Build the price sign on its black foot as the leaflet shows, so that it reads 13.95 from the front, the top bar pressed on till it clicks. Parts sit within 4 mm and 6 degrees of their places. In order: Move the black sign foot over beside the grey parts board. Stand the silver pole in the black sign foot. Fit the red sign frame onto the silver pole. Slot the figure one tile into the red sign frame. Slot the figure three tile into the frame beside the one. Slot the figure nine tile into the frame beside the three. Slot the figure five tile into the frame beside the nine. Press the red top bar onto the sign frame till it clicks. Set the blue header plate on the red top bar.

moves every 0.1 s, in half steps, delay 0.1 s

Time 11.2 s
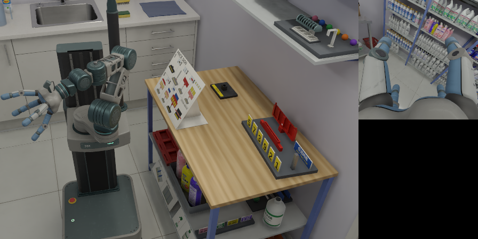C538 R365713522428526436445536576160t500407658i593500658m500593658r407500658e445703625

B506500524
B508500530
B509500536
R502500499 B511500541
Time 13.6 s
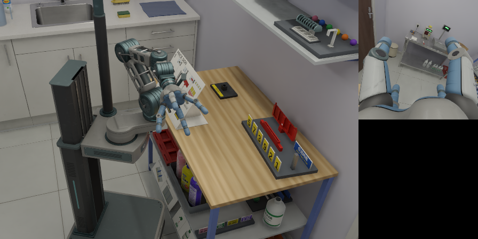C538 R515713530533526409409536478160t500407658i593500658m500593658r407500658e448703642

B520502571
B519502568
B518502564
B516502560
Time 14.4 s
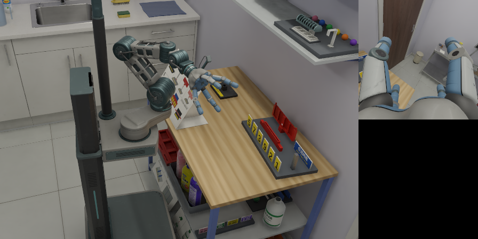C538 R550713569565526429425536445160t500407658i593500658m500593658r407500658e445703648

B510501536
B508501530
B506501525
B505501519
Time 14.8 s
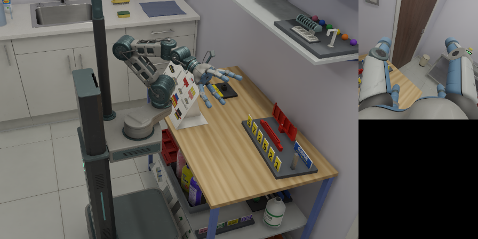C538 R556713581572526436431536437160t500407658i593500658m500593658r407500658e444703649

R499500497 B503501513
B501501506
hold
hold
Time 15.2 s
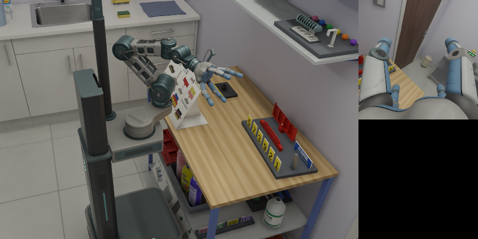C538 R558713585574526438433536435160t500407658i593500658m500593658r407500658e443703650

hold
hold
Rt500501500i499500500m500499500r501500500 B500500500
R502500501500498506500t500512500i488500500m500488500r512500500
R507502505499494513500
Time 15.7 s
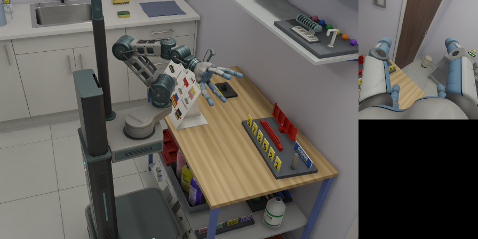C538 R558713585574527438433536435160t500408658i592500658m500592658r408500658e443703650

R514508514499488519500t500511499i489500499m500489499r511500499
R523514524500482523500t500511499i490500499m500490499r510500499
R532520534496480526500t500512500i489500500m500489500r511500500
R536524539494478528500t500513500i488500500m500488500r512500500
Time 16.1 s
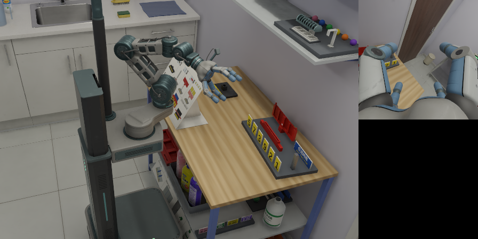C538 R561716589575537445435525428133t500425657i577500657m500577657r423500657e446703649

R538524546492476527500t500513500i488500500m500488500r512500500
R540524552490474526500t500512500i488500500m500488500r512500500
R541526556488472525500t500512500i488500500m500488500r512500500
R539528560487472523500t500512500i488500500m500488500r512500500
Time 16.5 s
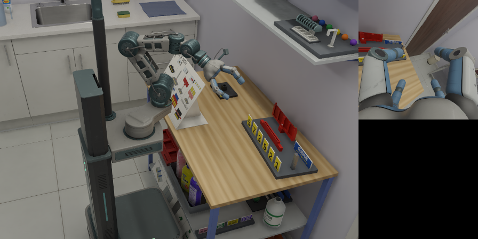C538 R570721599575549456446508416103t500441657i563500658m500563658r437500658e451696644

R538526564488472521500t500512500i488500500m500488500r512500500
R540524564488472521500t500512500i488500500m500488500r512500500
R539526566488472519500t500512500i488500500m500488500r512500500
R536528569488470519500t500512500i488500500m500488500r512500500
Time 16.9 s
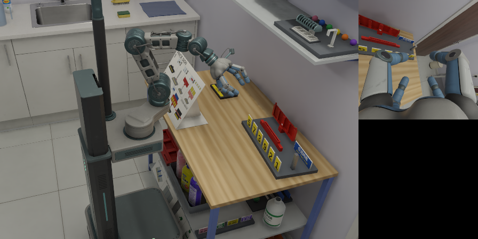C538 R578727613574558466464492407073t500456657i549500658m500549658r451500658e458690640

R533528570489470517500t500505500i488500500m500488500r512500500
R535526571487468517500t500505500i489500500m500489500r511500500
R532528574487468517500i494500500m500494500r506500500
R529528575490468515500t500504499i495500498m500495498r505500498
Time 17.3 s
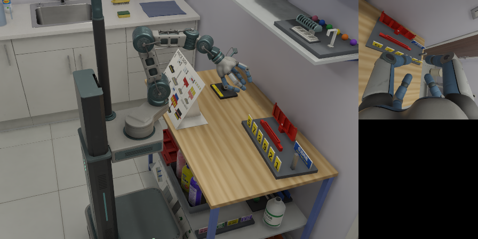C538 R585733628572565477487479403050t500466657i535500658m500535658r465500658e466686639

R529528577491466514500t500511497i485500495m500485495r515500495
R527530574489466513500t500501500i499500500m500499500r501500500
R524530578489466511500t500497501
R523530581491466512500
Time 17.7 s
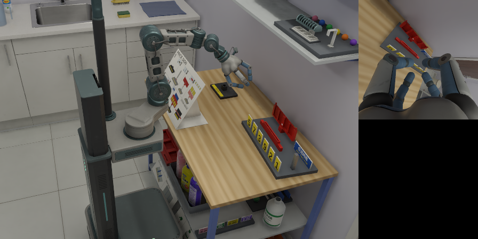C538 R591740645569571488513471405037t500471656i528500656m500528656r473500656e475685640

R521530581491464512500
R519532580490464509500
R516532581491464507500
R513534584493464508500
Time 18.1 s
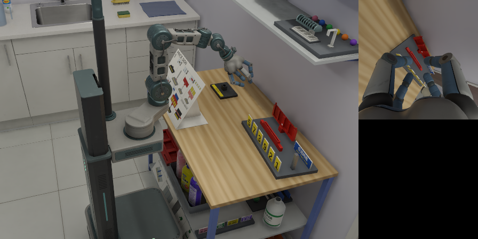C538 R595747663565576500539466414045t500467657i532500657m500532657r468500657e485684642

R511536583493464506500
R509536583493464506500
R505536583492464505500
R502536584492462503500
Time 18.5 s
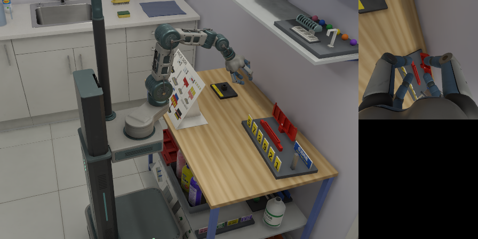C538 R598754681559580511562464430046t500467657i532500657m500532657r468500657e493685646

R500538585495462502500
R498540585495464502500
R496542584493464502500
R492544584493462502500
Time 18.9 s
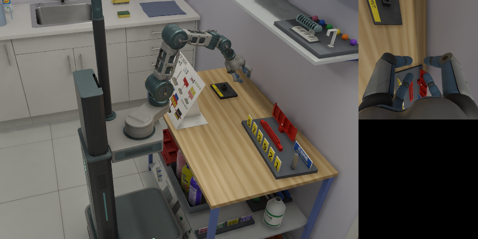C538 R597763700553582522579462451046t500467657i532500657m500532657r468500657e502687651

R487546585495462502500
R483546584493464502500
R482548583493464502500
R477548583492464503500
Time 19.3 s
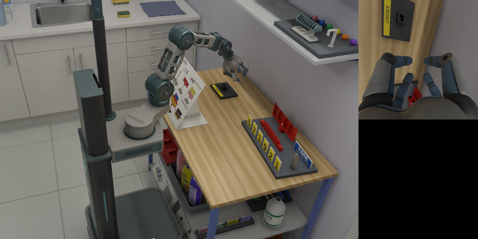C538 R594773718544584530589461476046t500467657i532500657m500532657r468500657e510691658

R475550578490464503500
R471550577488464504500
R469550572485466505500
R472548564483470506500
